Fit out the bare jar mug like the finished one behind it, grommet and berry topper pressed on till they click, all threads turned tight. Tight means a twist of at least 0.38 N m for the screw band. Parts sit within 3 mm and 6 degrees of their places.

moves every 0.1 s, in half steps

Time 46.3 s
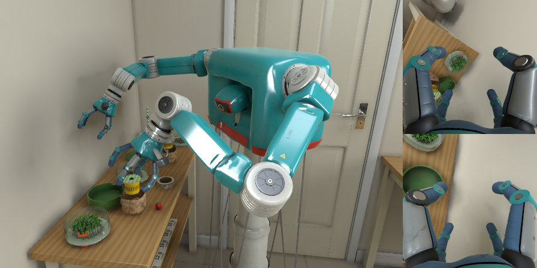C520 R401592513447580473429474566089t500449623i551500623m500551623r449500623e443547596 L452592428443582494479478405093t500553623i554500624m500446624r446500624e533582387

B500496440
R498500502 B500495433
L500496502 B500493428
R502498502 L500496502 B500490427
B500488427
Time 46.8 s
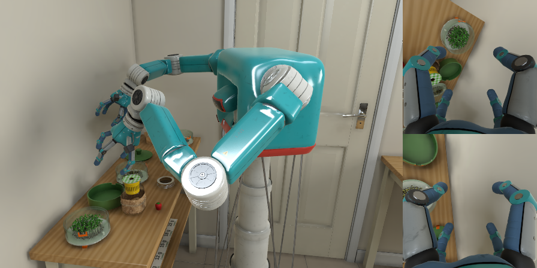C520 R407592551441580488449475582089t500449623i551500623m500551623r449500623e469547619 L433592455443582509455478414093t500553623i554500624m500446624r446500624e502582394

B500485430
B498482435
B497479442
B497477444
B497475449
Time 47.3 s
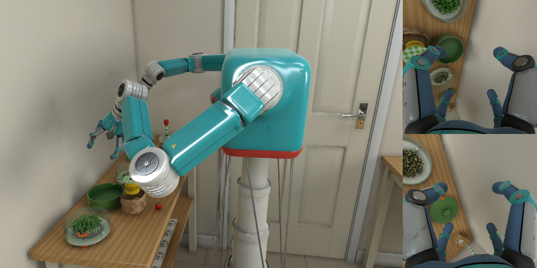C520 R420592581440580503470475592089t500449623i551500623m500551623r449500623e497547633 L422592482447582523435478427093t500553623i554500624m500446624r446500624e473582407

B496473458
B496471467
R502494496 L504496496500500500500 B497470473
hold
hold
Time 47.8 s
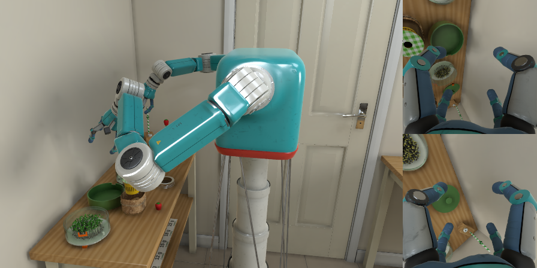C520 R426592590441580507477475594089t500449623i551500623m500551623r449500623e509547636 L421592491449582526430478432093t500553623i554500624m500446624r446500624e464581413

L502498498
hold
hold
hold
hold
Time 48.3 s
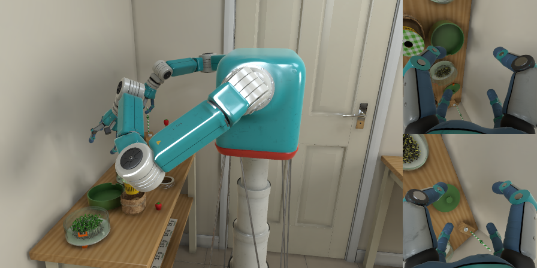C520 R427592590441580508478475594089t500449623i551500623m500551623r449500623e510547636 L421592491449582527430478433093t500553623i554500624m500446624r446500624e464582413

hold
hold
hold
L511508511 B500500500
L522522525
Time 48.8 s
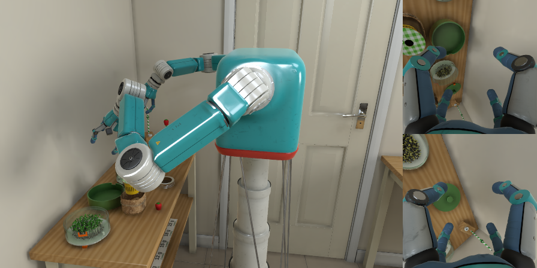C520 R428592591441580508479475594089t500449623i551500623m500551623r449500623e512547636 L423594494450582527429478433093t500553623i554500624m500446624r446500624e464582414

L543542545502502500500
R502496496 L554560556502504498500e508522524
R496498494500498500500 L559572564508506493500e512524523
L561572568511506491500e522536529
L565572570513508491500
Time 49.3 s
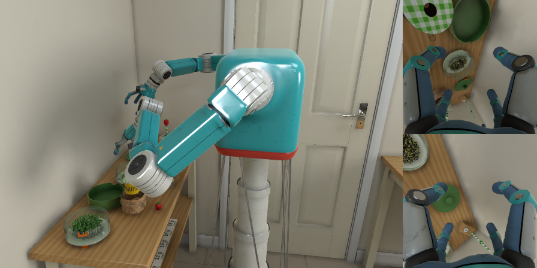C520 R426592590441580507477475594089t500449623i551500623m500551623r449500623e511547636 L437611510455582534425486435093t500553623i554500624m500446624r446500624e468590421

R508496501 L565570572511510489500
R504498504500502500500 L559568570501510482500
R502498504 L551564567488508475500
L544558559478504469500
L542552551470504466500
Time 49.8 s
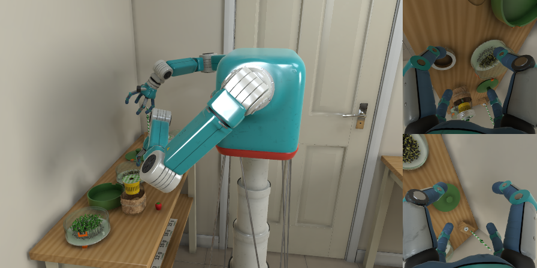C520 R427592590441580508478475594089t500449623i551500623m500551623r449500623e511547636 L452629527476593529420498440093t500553623i554500624m500446624r446500624e473597438

L539552547466504466500
L537554545466502468500
L533558542470502474500
L531562536475502482500
L520552523485500489500
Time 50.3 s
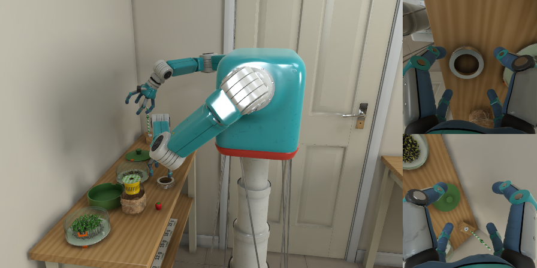C520 R427592590441580508478475594089t500449623i551500623m500551623r449500623e511547636 L462646538499600501418500443093t500553623i554500624m500446624r446500624e475592464

L511538509494500496500
L502518502
hold
hold
L502498498
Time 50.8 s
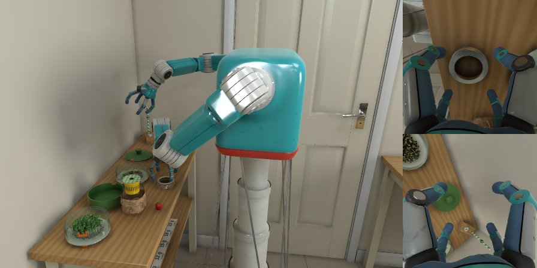C520 R427592590441580508478475594089t500449623i551500623m500551623r449500623e511547636 L462650539500600500418500443093t500553623i554500624m500446624r446500624e477592467

Rt500506500i495500500m500496500r505500500 L502500498t500497500i497500500m500503500r503500500
Rt500507500m500495500 L504510502t500494500i494500500m500506500r506500500
Ri494500500m500495500r505500500 L506520506t500483499i478500498m500522498r522500498
Ri495500500m500495500r505500500 L506528506t500497500i495500500m500505500r505500500
Rt500504500i495500500m500495500r505500500 L504530504t500487499i480500497m500520497r520500497
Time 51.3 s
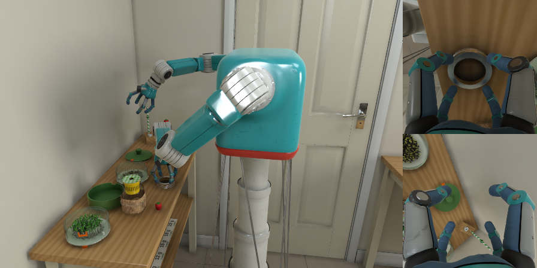C520 R427592590441580508478475594077t500455623i545500623m500546623r455500623e511547636 L463655540500600500418500443070t500543623i541500623m500459623r459500623e479593469

Rt500504500i495500500m500495500r505500500 L502522500t500508500i509500500m500490500r490500500
Rt500505500i495500500m500495500r505500500 L500514498i510500500r490500500
R500498500t500505500i495500500m500495500r505500500 Lt500509500i511500500m500488500r488500500
Rt500505500i495500500m500495500r505500500 Lt500504500i506500500m500494500r494500500
Rt500505500i495500500m500495500r505500500 Lt500501500i501500500m500498500r498500500
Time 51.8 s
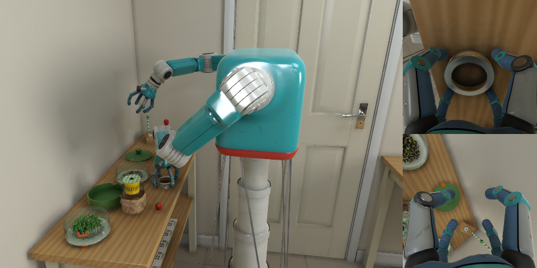C520 R427592590441580508478475594063t500463623i538500623m500539623r461500623e511547636 L463658540500600500418500443087t500550623i551500623m500449623r449500623e480593469

Rt500505500i495500500m500495500r505500500 Lr501500500
Rt500505500i495500500m500495500r505500500 Lm500501500
Rt500505500i495500500m500495500r505500500
Rt500505500i495500500m500495500r505500500
Rt500505500i495500500m500495500r505500500
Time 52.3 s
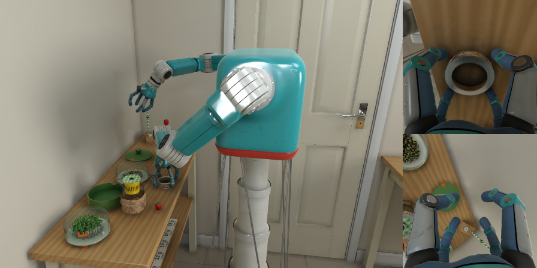C520 R427592590441580508478475594048t500470623i531500623m500532623r468500623e511547636 L463658540500600500418500443086t500550623i550500623m500450623r450500623e480593469

Rt500505500i496500500m500495500r505500500
Rt500505500i495500500m500495500r505500500
Rt500505500i496500500m500495500r505500500
Rt500505500i496500500m500495500r505500500
Rt500505500i496500500m500495500r505500500
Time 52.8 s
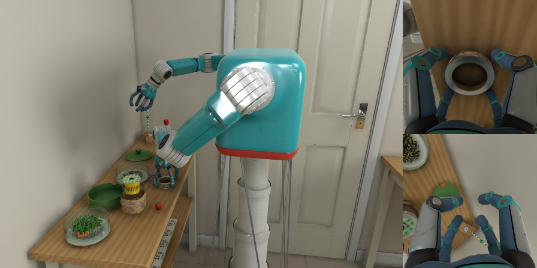C520 R427592590441580508478475594034t500478623i526500623m500525623r475500623e511547636 L463658540500600500418500443086t500550623i550500623m500450623r450500623e480593469

Rt500505500i496500500m500495500r505500500
Rt500505500i496500500m500495500r505500500
Rt500505500i495500500m500495500r505500500
Rt500505500i495500500m500495500r505500500
Rt500505500i495500500m500495500r505500500
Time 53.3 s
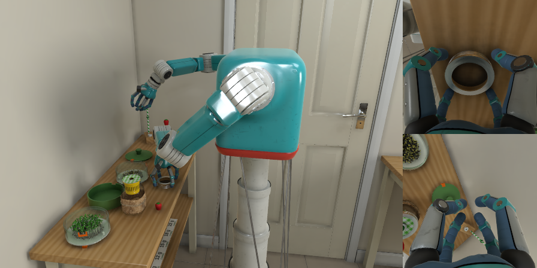C520 R427592590441580508478475594020t500485623i519500623m500519623r482500623e511547636 L463658540500600500418500443086t500550623i550500623m500450623r450500623e480593469

Rt500505500i495500500m500495500r505500500
Rt500505500i495500500m500494500r505500500
Rt500505500i495500500m500494500r505500500
Rt500505500i495500500m500494500r505500500
Rt500505500i495500500m500494500r506500500
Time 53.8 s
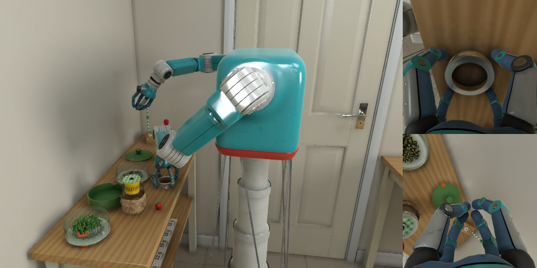C520 R427592590441580508478475594005t500493623i513500623m500511624r488500624e511547636 L463658540500600500418500443086t500550623i550500623m500450623r450500623e480593469

Rt500505500i495500500m500494500r506500500
Ri495500500m500494500r506500500 Lt500496500i495500500m500505500r505500500
Ri494500499m500494499r507500499
Ri493500499 Lt500496500i495500500m500505500r505500500
Ri495500499r505500498 Lt500496500i495500500m500505500r505500500
Rt500506497i492500496m500491496r510500495 Lt500496500i495500500m500505500r505500500
